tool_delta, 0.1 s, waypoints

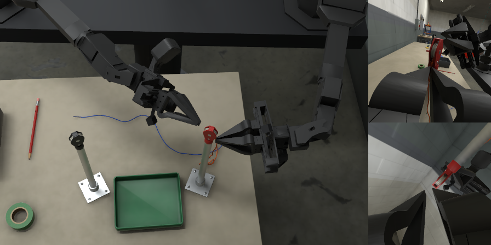R 58 864 440, 79 -12 -59, 43 80 41, 12. L 115 918 419, -99 9 -10, -9 10 99, 2. Camera 1178, 4 89 45, 100 -4 0

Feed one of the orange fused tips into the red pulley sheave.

L506497498515479515499
